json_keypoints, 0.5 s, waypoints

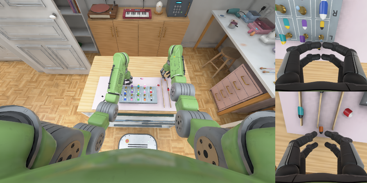R 646 -236 52, 0 0 -100, -17 99 0, 19, tips 18 -17 146, 18 17 147, -18 18 147, -18 -17 147. L 546 108 72, 1 0 -100, -4 100 0, 1, tips 18 10 130, 18 -7 129, -18 -8 130, -18 8 130. Base. Camera 100 1 740, 48 1 -88, 2 -100 0
{"right": {"points": [646.1, -235.8, 172.0, 649.7, -254.6, 52.0, 643.1, -216.5, 52.1], "thumb": [18.3, -17.5, 146.3], "index": [18.4, 17.2, 146.9], "middle": [-18.4, 17.6, 146.6], "ring": [-18.4, -17.4, 146.6]}, "left": {"points": [544.8, 108.0, 191.8, 545.3, 118.5, 71.8, 546.1, 97.8, 71.8], "thumb": [18.4, 9.7, 130.0], "index": [18.4, -7.1, 129.5], "middle": [-18.4, -8.3, 129.7], "ring": [-18.4, 8.0, 129.8]}, "base": [0.0, 0.0, 0.000]}

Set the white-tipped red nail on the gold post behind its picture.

{"right": {"points": [646.1, -235.8, 172.0, 649.7, -254.6, 51.9, 643.1, -216.5, 52.0], "thumb": [17.9, -16.8, 146.5], "index": [18.4, 17.3, 146.9], "middle": [-18.4, 17.7, 146.6], "ring": [-18.4, -17.5, 146.6]}, "left": {"points": [544.7, 108.0, 191.8, 544.8, 129.4, 71.9, 546.5, 87.0, 71.8], "thumb": [18.4, 19.2, 131.0], "index": [18.4, -20.1, 130.5], "middle": [-18.4, -20.7, 130.1], "ring": [-18.4, 22.0, 130.9]}, "base": [-0.1, 0.0, 0.000]}
